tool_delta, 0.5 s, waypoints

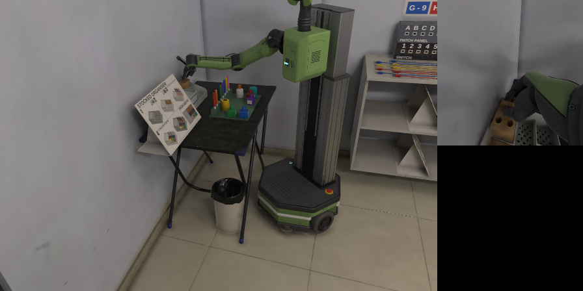R -271 788 2126, -50 83 23, 36 -4 93, 6, tips 15 34 124, 24 55 126, 7 56 126, -10 44 55. Base. Camera 1628, -3 53 85, 100 6 0

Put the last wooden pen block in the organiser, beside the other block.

R486499526502495501494t505527489i496486494m499486493 B500500500
